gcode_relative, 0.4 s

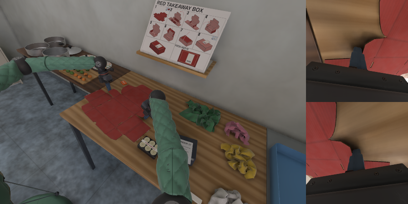R 850 -187 816, 0 32 -95, -1 -95 -32, 0. L 852 191 815, 0 -32 -95, 0 -95 32, 0. Base. Camera 394 -571 1475, 60 45 -66, 66 -75 8

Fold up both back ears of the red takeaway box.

T1 G91 G1 X0.3 Y27.7 Z33.4 A11.7 B0.0 C0.0 S0.3
T2 G91 G1 X-1.9 Y-27.6 Z34.6 A-11.7 B0.1 C-0.1 S0.0
